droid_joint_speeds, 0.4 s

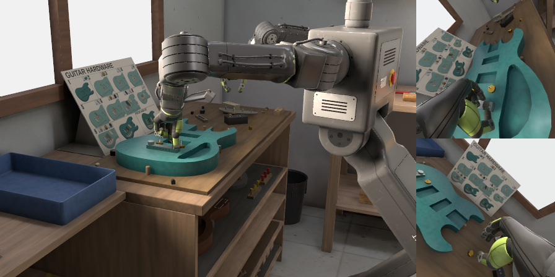R joints 88 56 -81 119 65 -72 49, 482 -177 184, 0 0 -100, 96 28 0, 27, tips 15 26 124, 24 68 125, 6 68 125, -10 40 66, -21 39 60. L joints 103 59 -122 113 78 -32 15, 463 201 68, -1 0 -100, -73 68 1, 12, tips 18 -28 107, 17 -66 108, 6 -44 73, -10 -41 63, -21 -39 59. Torso joints 370. Base. Camera -333 1240 496, 52 -80 -29, -84 -55 1

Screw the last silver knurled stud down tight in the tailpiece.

[0.00, 0.00, 0.00, 0.00, 0.00, 0.00, 0.00, 0.71, 0.000, 0.000, 0.000, 0.000, 0.000, 0.000, 0.000, 0.000, 0.000, 0.000, 0.000, 0.000, 0.000, 0.000, 0.000, -0.23, 0.05, 0.23, 0.09, -0.45, -0.16, 0.51, 0.88, 0.000, 0.000, 0.000, 0.000, 0.000, 0.000, 0.000, 0.000, 0.002, 0.000, 0.000, 0.003, 0.000, 0.000, 0.000, 0.000, 0.000, 0.000, 0.000]
